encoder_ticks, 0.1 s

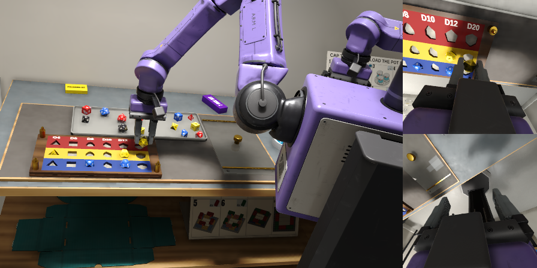R joints 120 19 86 108 86 105 -126, 357 19 1114, 0 0 -100, 0 -100 0, 94. L joints 145 8 -55 129 58 -38 -65, 255 508 930, 0 0 -100, 34 -94 0, 27. Torso joints 770. Base. Camera -661 319 1519, 86 3 -50, 15 -97 19
3417,2268,3022,3282,3027,3243,616,94,3699,2135,1427,3518,2708,1614,1310,27,770,0,0,2048

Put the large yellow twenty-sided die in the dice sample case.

3418,2269,3022,3283,3027,3243,615,94,3692,2169,1434,3523,2724,1655,1271,22,770,0,0,2048
